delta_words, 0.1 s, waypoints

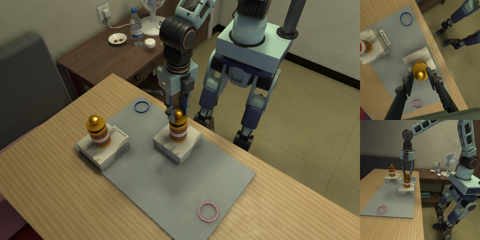R -5 644 550, 0 100 0, 78 0 63, 41. Base. Camera 830, 0 78 63, 100 0 0

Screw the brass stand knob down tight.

R right 0 ccw 40 B501500500
